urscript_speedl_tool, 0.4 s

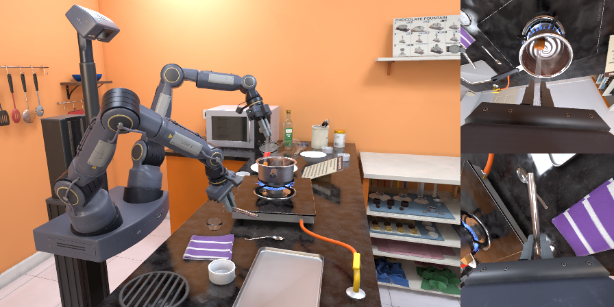R -5 456 1091, 27 91 32, -59 42 -69, 12. L 152 255 1384, 36 89 -29, 63 0 78, 11. Base. Camera 1430, 0 24 97, 100 1 0

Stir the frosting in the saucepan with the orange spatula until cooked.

speedl(in_tool([-0.001, 0.000, 0.000, 0.00, 0.00, 0.00]), a=5) # right
rq_move(255) # right
speedl(in_tool([-0.084, -0.025, 0.043, 0.00, 0.00, 0.00]), a=5) # left
rq_move(255) # left
set_base([0.000, 0.000, 0.000])
